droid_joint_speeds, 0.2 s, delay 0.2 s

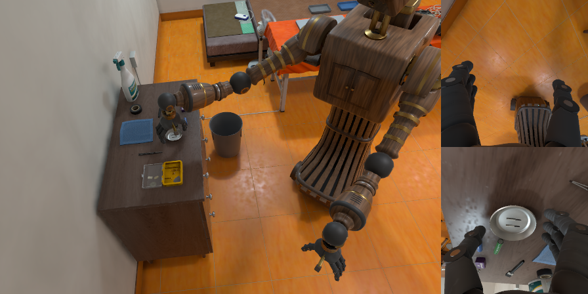R joints 60 29 39 3 -102 -3, 650 -591 771, -7 -18 -98, 92 -38 0, 98, tips 0 -60 146, 23 56 147, 0 56 147, -23 56 147. L joints 48 0 47 0 -95 90, 699 236 637, 0 0 -100, 0 -100 0, 126, tips 0 76 145, 23 -74 147, 0 -74 147, -23 -74 147. Torso joints 578. Camera 1229 279 1831, -46 -45 -76, -64 76 -6

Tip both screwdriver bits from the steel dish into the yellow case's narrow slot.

[0.00, 0.00, -0.02, 0.00, 0.03, 0.00, 0.24, 0.000, -0.013, -0.005, 0.000, 0.006, 0.000, 0.000, 0.006, 0.000, 0.000, 0.006, 0.000, 0.00, 0.00, 0.00, 0.00, 0.00, 0.00, 0.00, 0.000, 0.000, 0.000, 0.000, 0.000, 0.000, 0.000, 0.000, 0.000, 0.000, 0.000, 0.000, 0.000]
